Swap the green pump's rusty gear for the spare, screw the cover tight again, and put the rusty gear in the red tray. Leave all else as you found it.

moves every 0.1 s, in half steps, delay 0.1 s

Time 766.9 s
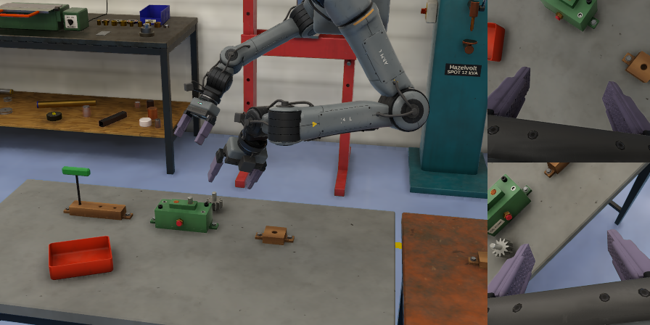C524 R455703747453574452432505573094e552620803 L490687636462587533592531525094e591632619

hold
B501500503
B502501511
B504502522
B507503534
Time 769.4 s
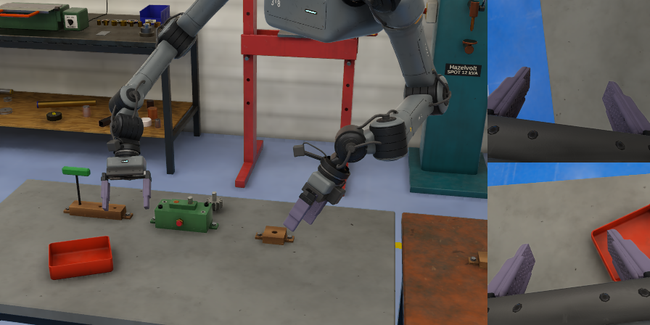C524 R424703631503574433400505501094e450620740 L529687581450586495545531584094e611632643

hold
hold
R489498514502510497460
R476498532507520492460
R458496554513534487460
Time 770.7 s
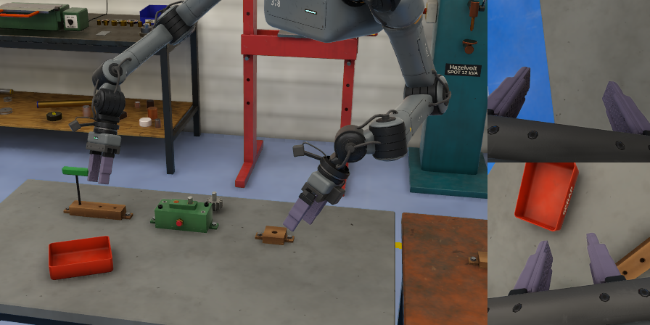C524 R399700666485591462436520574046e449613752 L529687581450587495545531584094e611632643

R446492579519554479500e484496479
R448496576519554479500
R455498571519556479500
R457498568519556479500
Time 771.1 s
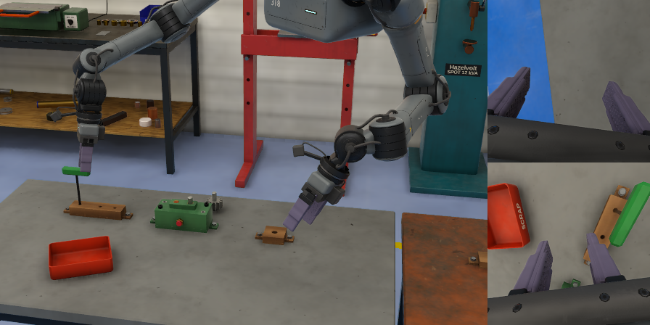C524 R386699684487598482475515596046e445611748 L529687581450586495545531584094e611632643

R460498560518552481500
R472500544515540486500
R483500529511526490500
R494500515506512494500
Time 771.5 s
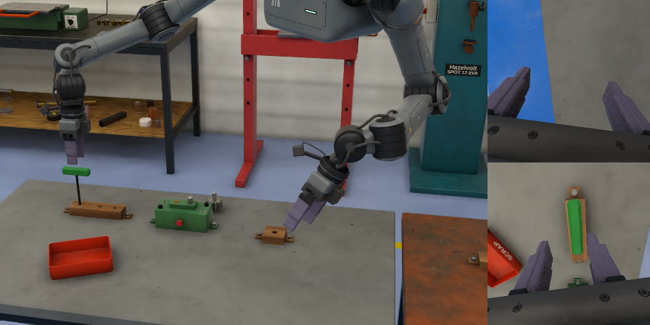C524 R378698697498600498514503599046e438608738 L529687581450586495545531584094e611632643

R498500503
R500502500500500500500
hold
R500502500
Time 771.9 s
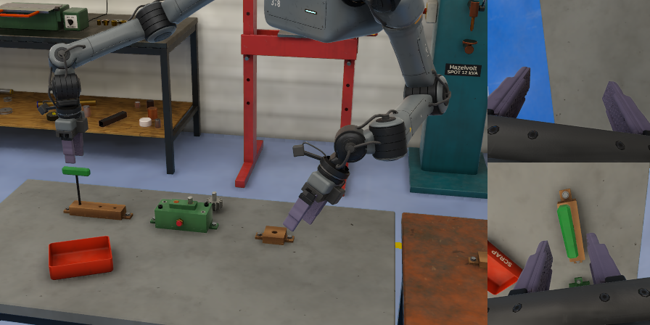C524 R377699699500600500520500598046e437607735 L529687581450587495545531584094e611632643

R500512500
R501526498
R501538498
R500544500
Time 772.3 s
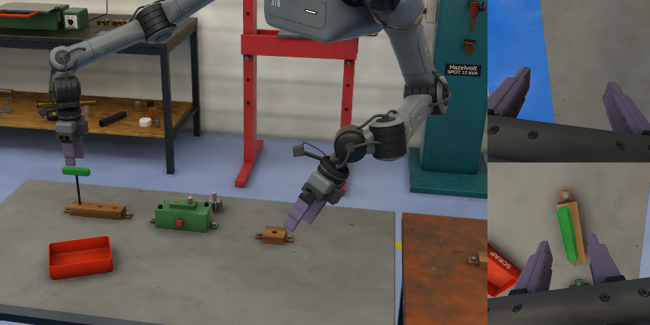C524 R377701699500600500520500598046e437608734 L529687581450587495545531584094e611632643

R500546500
R500546500
R498544499
R498542499
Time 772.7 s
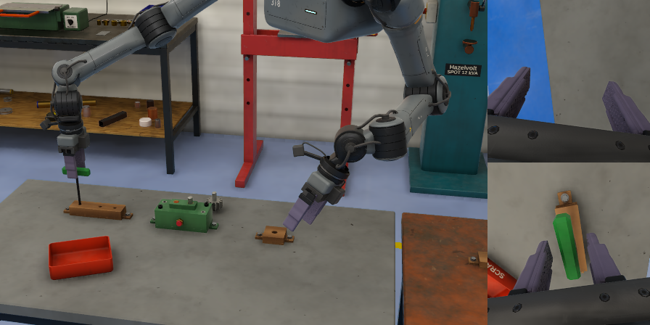C524 R377712699500600500520500598046e437610728 L529687581450587495545531584094e611632643

R500538500
R500530500
R497516501
hold
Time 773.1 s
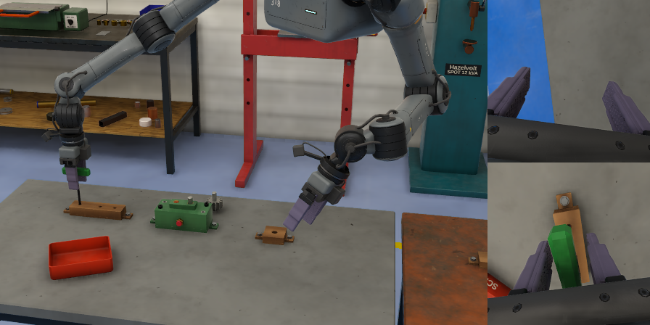C524 R377720699500600500520500598046e437611719 L529687581450587495545531584094e611632643

R500500500
hold
R500500500500500500460
R500500500500500500460
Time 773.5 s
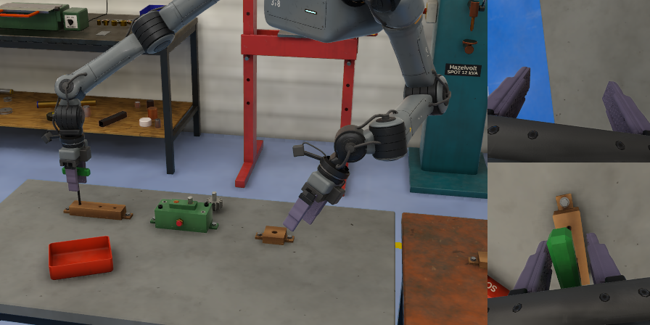C524 R377721699500600500520500598046e437611718 L529687581450587495545531584094e611632643

R500500500500500500460
hold
R500500500500500500460
R501498498500500500471
hold
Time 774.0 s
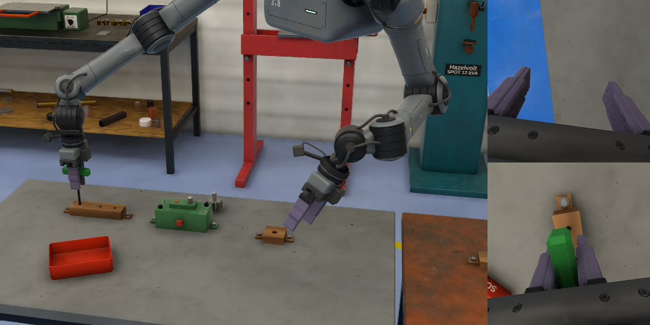C524 R377721699500600500520500598022e437611718 L529687581450587495545531584094e611632643

R500500500
R500500500
R499490497
R499480497
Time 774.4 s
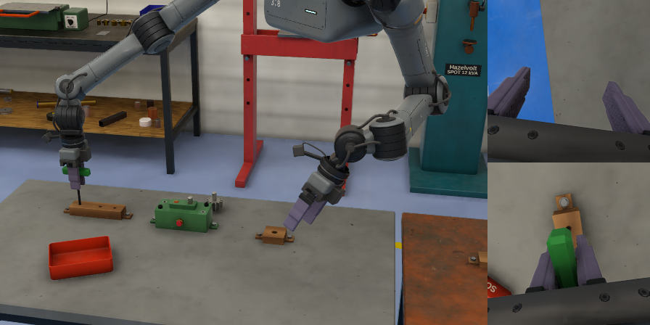C524 R377721699500600500520500598022e437611719 L529687581450587495545531584094e611632643

R500476500
R500472500499504502500
R500460500500516500500
R500446500498530499500
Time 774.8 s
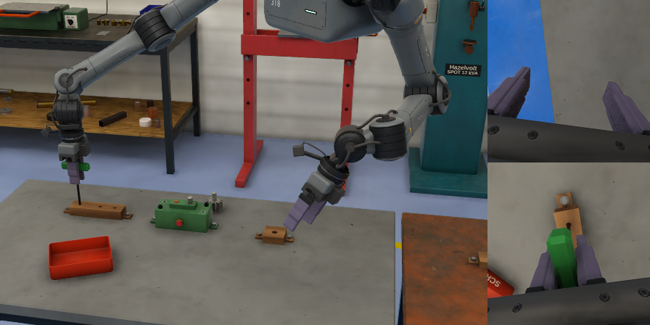C524 R377716699500600501521500598022e437611725 L529687581450587495545531584094e611632643

R500432500500546500500
R507426500500560500500
R524428491498568499500
R545438487501568498500
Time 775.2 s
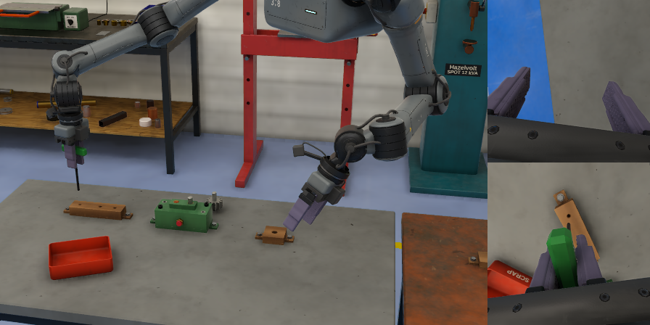C524 R378701699499600500552500585022e439610735 L529687581450586495545531584094e611632643

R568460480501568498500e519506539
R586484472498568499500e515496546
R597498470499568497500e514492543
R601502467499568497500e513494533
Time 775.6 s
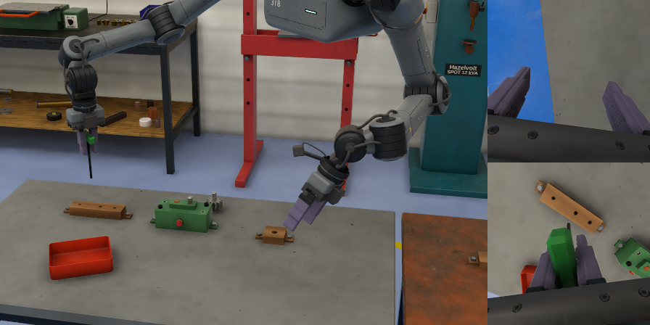C524 R391692694499600500588501548022e443611744 L529687581450587495545531584094e611632643

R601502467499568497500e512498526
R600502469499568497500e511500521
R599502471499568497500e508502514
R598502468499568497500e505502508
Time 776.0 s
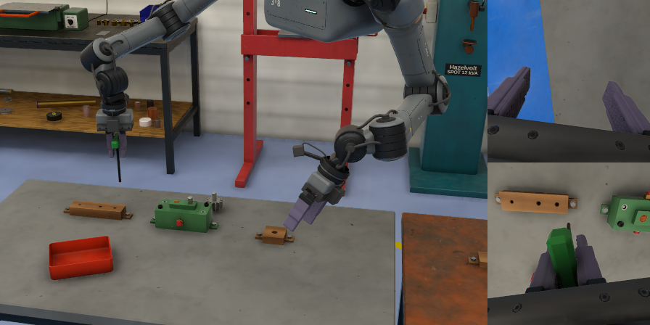C524 R413692688499600500600501498022e446610751 L529687581450587495545531584094e611632643

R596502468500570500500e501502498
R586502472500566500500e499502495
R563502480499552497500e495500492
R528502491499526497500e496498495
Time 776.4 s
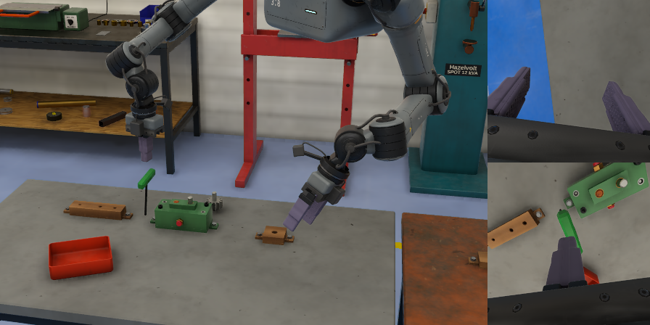C524 R434692681499600500586501449000e446611751 L529687581450587495545531584094e611632643

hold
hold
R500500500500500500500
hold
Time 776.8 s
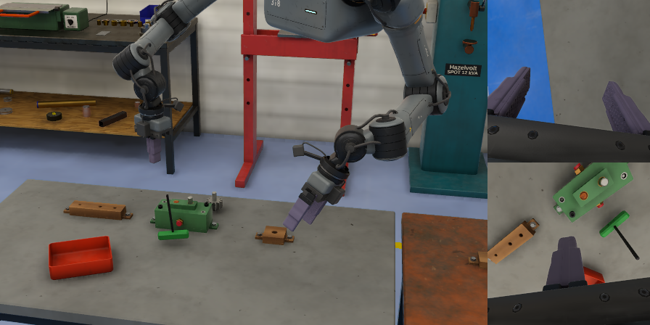C524 R438692680500600500579500439000e446610751 L529687581450587495545531584094e611632643

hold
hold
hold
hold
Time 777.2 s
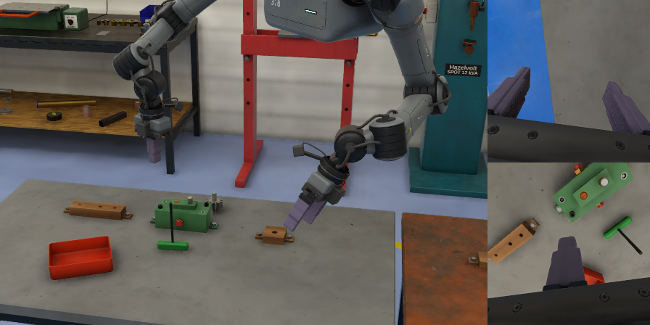C524 R438692680500600500579500439000e446610751 L529687581450587495545531584094e611632643

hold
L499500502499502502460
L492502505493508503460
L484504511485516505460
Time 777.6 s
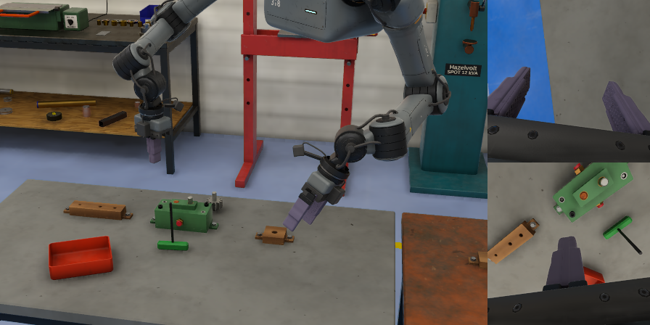C524 R438692680500600500579500439000e446610751 L529687581450586495546531583094e611632643

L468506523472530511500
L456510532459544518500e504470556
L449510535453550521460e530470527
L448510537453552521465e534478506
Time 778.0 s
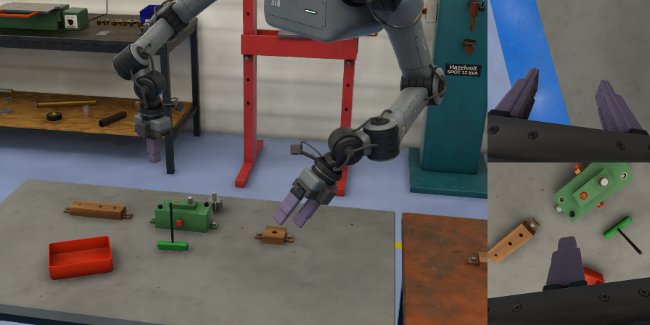C524 R438692680500600500579500439000e446610751 L522688586441580491559550563067e611628652

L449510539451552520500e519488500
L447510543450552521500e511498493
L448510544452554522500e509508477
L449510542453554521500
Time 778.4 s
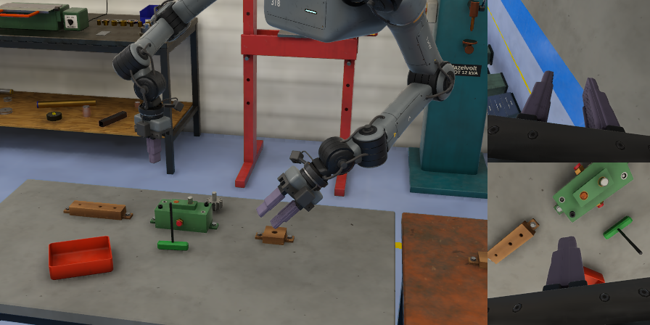C524 R438692680500600500579500439000e446610751 L511690594425566491565575513033e616625652

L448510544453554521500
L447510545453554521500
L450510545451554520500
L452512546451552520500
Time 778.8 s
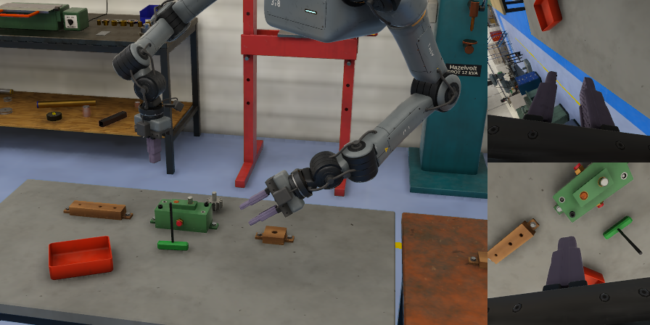C524 R438692680500600500579500439000e446610751 L499693604414552503546579460032e616630643

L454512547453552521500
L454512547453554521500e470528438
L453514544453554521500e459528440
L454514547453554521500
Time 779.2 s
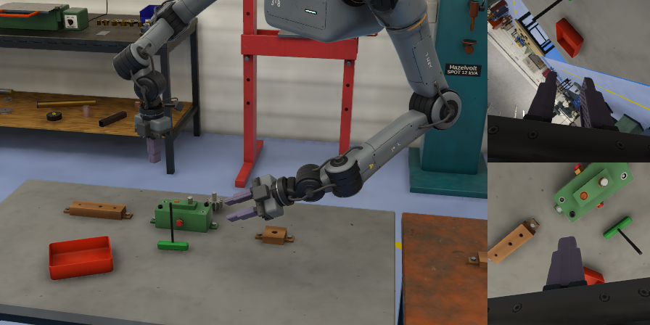C524 R438692680500600500579500439000e446610751 L488696614412542521510561421032e612636629

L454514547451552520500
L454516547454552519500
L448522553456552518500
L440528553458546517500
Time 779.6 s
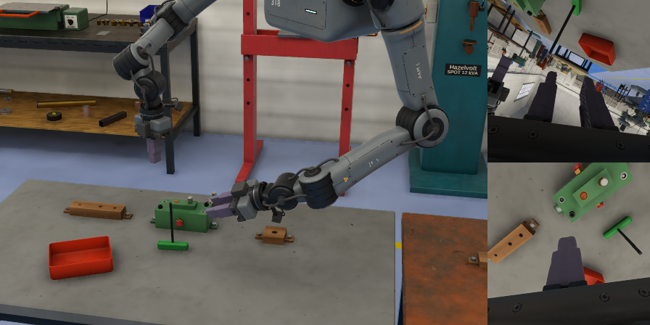C524 R438692680500600500579500439000e446610751 L478699625418540541467527409032e601641614

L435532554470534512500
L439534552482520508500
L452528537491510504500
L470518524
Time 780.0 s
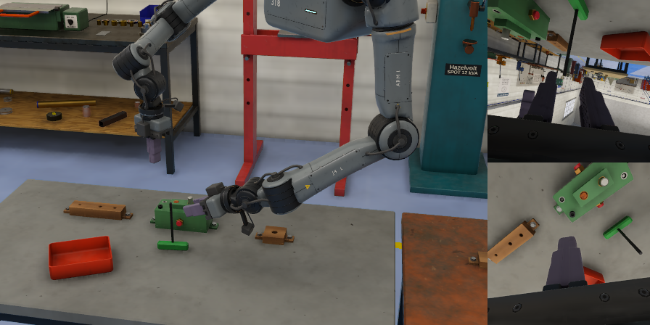C524 R438692680500600500579500439000e446610751 L464706637427543552442501418032e582644607

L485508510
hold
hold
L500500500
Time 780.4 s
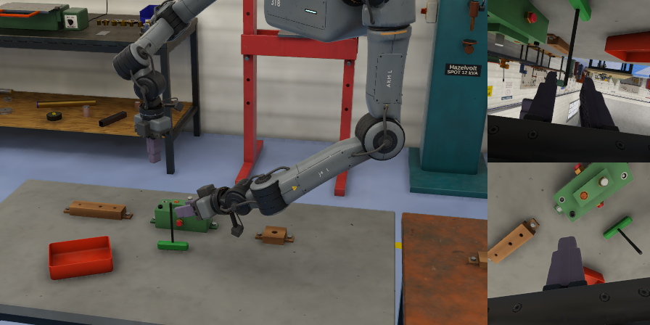C524 R438692680500600500579500439000e446610751 L460709640427544553441500419032e577644608

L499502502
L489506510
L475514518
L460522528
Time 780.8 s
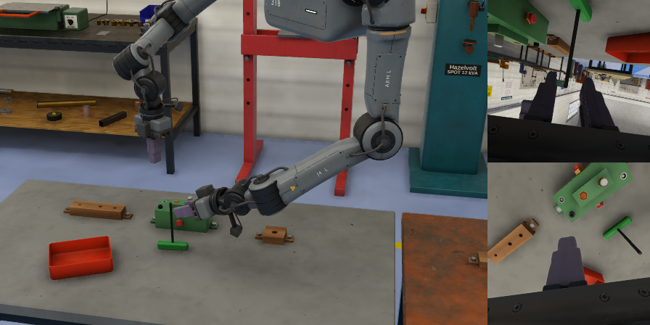C524 R438692680500600500579500439000e446610751 L458710642427544553441500419032e576644609

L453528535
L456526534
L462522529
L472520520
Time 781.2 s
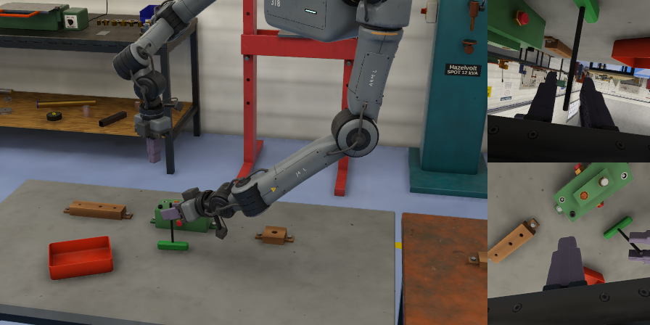C524 R438692680500600500579500439000e446610751 L448715649427543553441500419032e563644612

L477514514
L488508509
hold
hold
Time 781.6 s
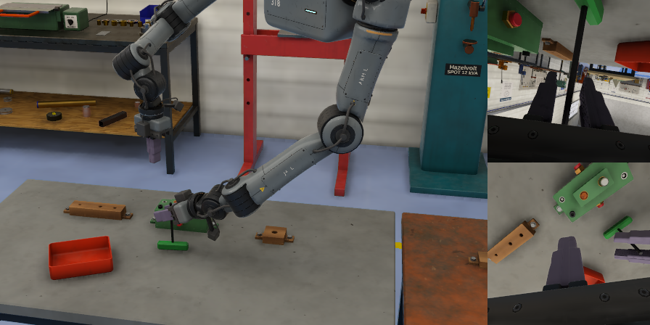C524 R438692680500600500579500439000e446610751 L444718652427543553441500419032e555642613

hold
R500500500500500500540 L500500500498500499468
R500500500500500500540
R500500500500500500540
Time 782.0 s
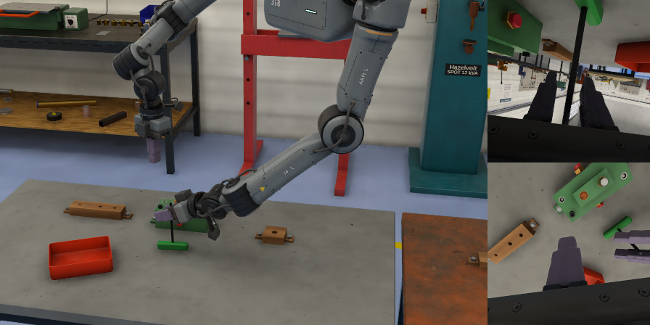C524 R438692680500600500579500439000e446610751 L444718652427544553441500419032e555642613

R500500500500500500540
R500500500500500500540
R500500500500500500537
hold
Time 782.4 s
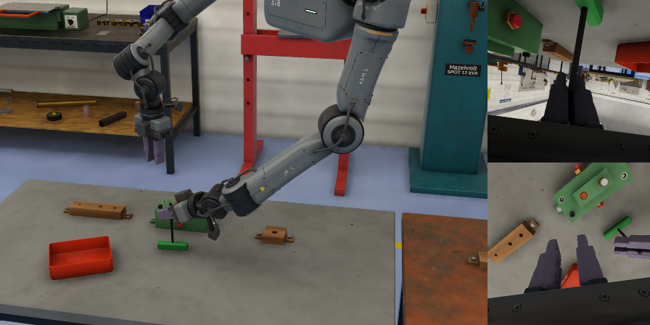C524 R438692680500600500579500439031e446610751 L444718652427544553441500419010e555642613

hold
hold
R502494497493494503500e495484516
R506488494486486503500e494470534 L500498500
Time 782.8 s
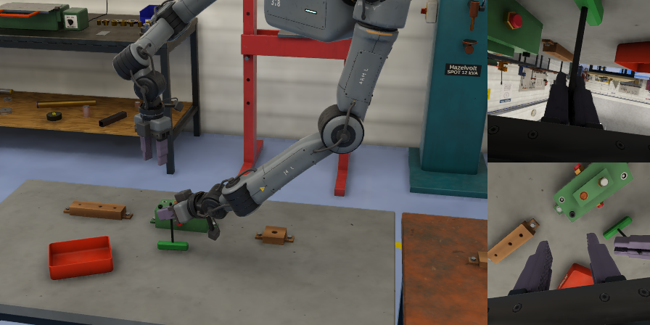C524 R438692680500600499580500440046e446610751 L444718651427544553441500419010e555642613

R510482494478480506500e504462551 L500488500
R512478491473474507500e517460566 L500478500
R513474489469470509500e525460568 L502466501504498498500
R514472488469470509500 L500454500509496493500
